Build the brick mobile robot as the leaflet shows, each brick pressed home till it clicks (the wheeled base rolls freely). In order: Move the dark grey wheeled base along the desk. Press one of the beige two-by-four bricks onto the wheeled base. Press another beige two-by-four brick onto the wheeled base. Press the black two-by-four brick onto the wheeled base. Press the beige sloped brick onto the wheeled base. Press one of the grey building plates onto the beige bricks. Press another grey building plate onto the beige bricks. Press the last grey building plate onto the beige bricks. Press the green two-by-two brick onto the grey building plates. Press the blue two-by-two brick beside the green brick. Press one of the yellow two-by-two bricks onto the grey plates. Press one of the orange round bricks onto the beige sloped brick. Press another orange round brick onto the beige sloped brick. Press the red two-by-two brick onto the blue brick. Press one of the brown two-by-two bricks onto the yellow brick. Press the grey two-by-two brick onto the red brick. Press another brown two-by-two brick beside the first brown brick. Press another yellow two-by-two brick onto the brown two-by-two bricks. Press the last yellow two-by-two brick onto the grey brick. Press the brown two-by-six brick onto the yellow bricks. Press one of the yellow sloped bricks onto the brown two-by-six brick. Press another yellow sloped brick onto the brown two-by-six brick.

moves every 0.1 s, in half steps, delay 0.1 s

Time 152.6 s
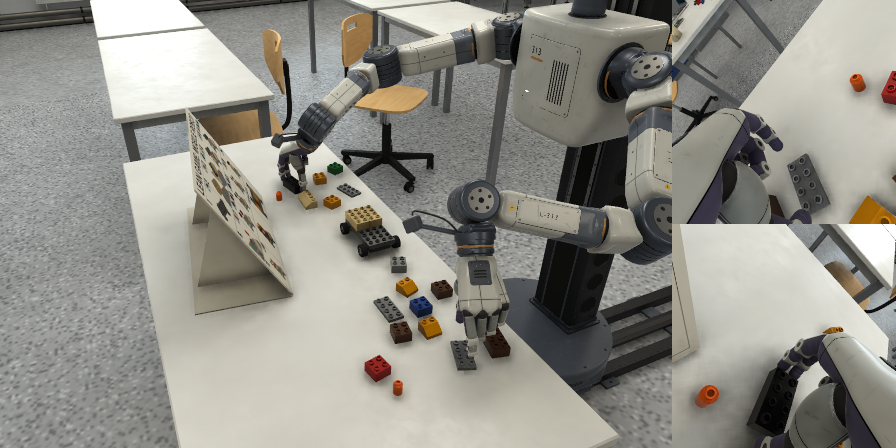C532 R468668575500600500442500581068t515505625i524588626m506587625r490540566l479539560e529607622 L551662420500600501498499600044t515494620i515413621m506456574r490460566l478461560e633630448

Rt500504500i500496500m500495500
R500496500t500499500i500495500m501500500
R500482500m500501500
R501464496500498500500t500505500i500498500m500497500
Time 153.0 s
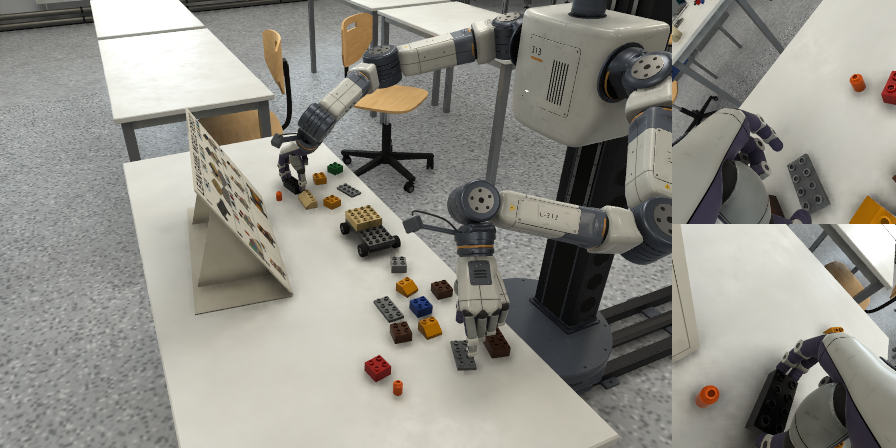C532 R468668575500600500442500581061t515507625i524583626m506583625r490540566l479539560e529607622 L551662420500600501498499600044t515494620i515413621m506456574r490460566l478461560e633630448

R512450481500490500500t501521498i499493499m499490498r500500498l500501498
R529446461502478501500t502533495i498487499m499485497r500500497l500500497
R549450432502462501500t503536493i498484498m500483496e496472499
R565458410501450498500t503536492i499481497m500481495r500500497l501500497e496476486
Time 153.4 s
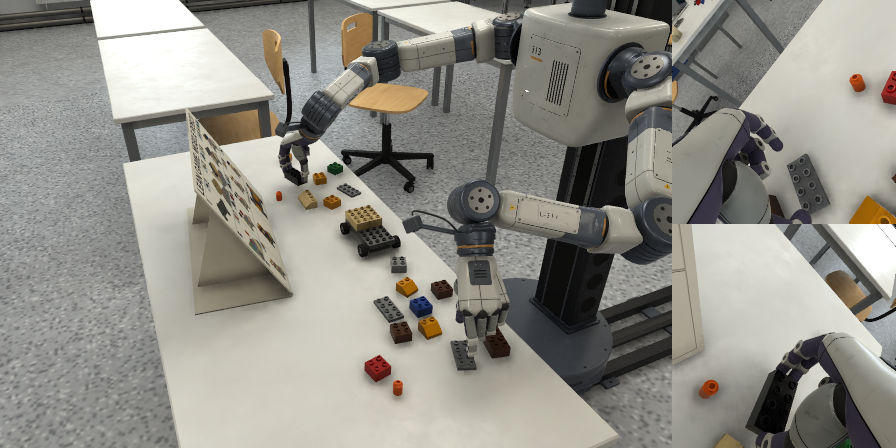C532 R471659570500600500436500577058t515509624i524582625m506582625r490540564l479539558e528603623 L551662420500600501498500600044t515494620i515413621m506456574r490460566l478461560e633630448

R576468396501442498500r500500497e498482480
R579476391500438500500r500500497l501501498e498484472
R579484391500438500500r500500497l500500498
R579488391499438497500
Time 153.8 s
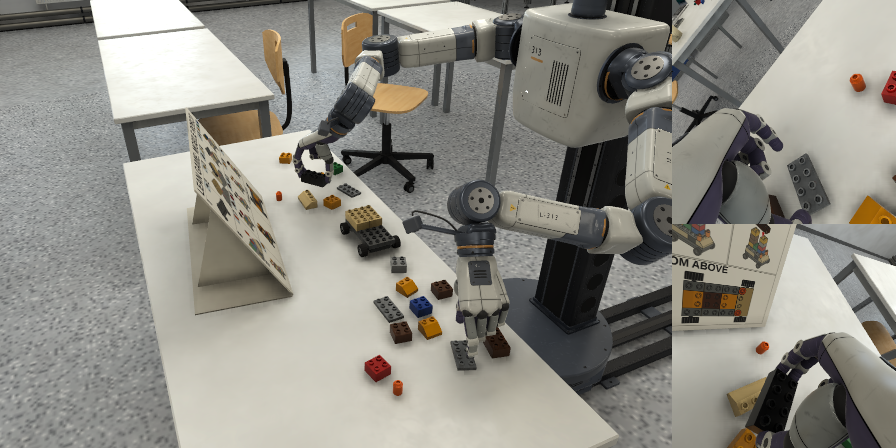C532 R486652550499600501411499545057t515510624i524582625m507582625r490540561l479540555e528599619 L551662420500600501498499600044t515494620i515413621m506456574r490460566l478461560e633630448

R582492390499438497500r500501497l500500498
R579496393498438499500e505492451
R576500394498440499500
R572502401500444500500t502536493r499501499l500501499
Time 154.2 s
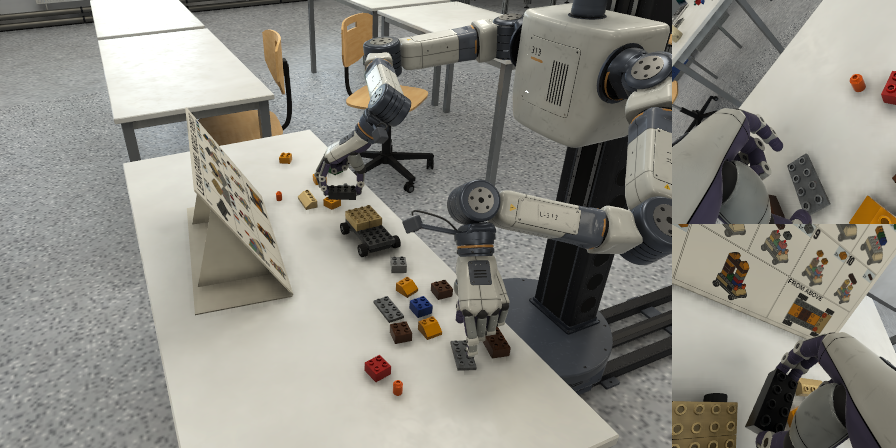C532 R502650526500600501400500501057t515510624i524582625m507582625r491541558l479540552e528598610 L551662420500600500498500600044t515494620i515413621m506456574r490460566l478461560e633630448

R561508417500452500500
R546514435498462499500
R529524461498476499500r500501499l500501499
R515530480498488499500e505512491
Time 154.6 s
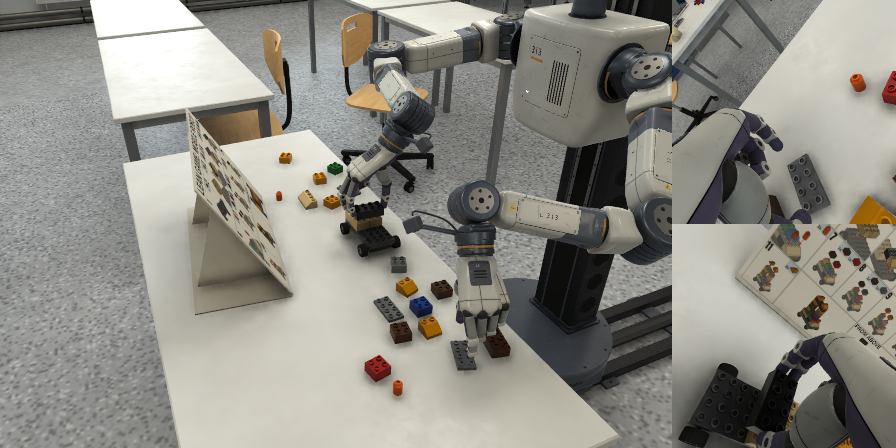C532 R515651508500600501406500466057t515509624i524582625m507582625r490542557l478541552e530599600 L551662420500600501498499600044t515494620i515413621m506456574r490460566l478461560e633630448

R504532493e503512499
R501528498e502514501
R502520501e501512503
hold
